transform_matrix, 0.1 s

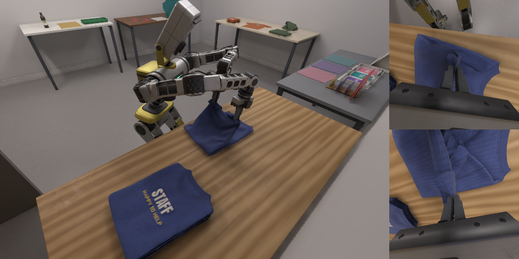R 486 -41 954, -9 -15 -98, 49 85 -17, 4. L 322 55 954, -9 -15 -98, 49 85 -18, 8. Base. Camera 619 -847 1540, -32 68 -65, 90 44 2
right matrix: -0.866 0.493 -0.085 0.486 0.500 0.853 -0.151 -0.041 -0.002 -0.173 -0.985 0.954; gripper: 0.004
left matrix: -0.866 0.491 -0.090 0.322 0.500 0.853 -0.151 0.055 0.003 -0.176 -0.984 0.954; gripper: 0.008
base: 0.000 0.000 0.000

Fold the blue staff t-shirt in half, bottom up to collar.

right matrix: -0.866 0.493 -0.083 0.495 0.500 0.853 -0.151 -0.025 -0.004 -0.172 -0.985 0.939; gripper: 0.002
left matrix: -0.866 0.492 -0.090 0.331 0.500 0.853 -0.148 0.070 0.004 -0.174 -0.985 0.939
